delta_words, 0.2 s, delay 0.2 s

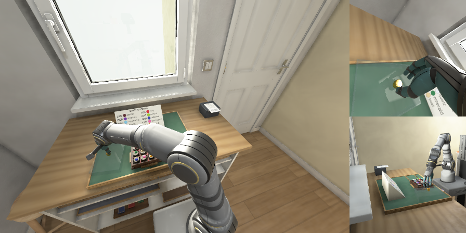R -329 477 335, -2 100 2, -79 -3 61, 31, tips 13 17 105, 18 61 105, 3 61 105. Base. Camera 569, 0 63 78, 100 0 0

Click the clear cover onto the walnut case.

R right 1 down 8 tipaway 0 close 1t500500500i499500500m500499500 B500500500
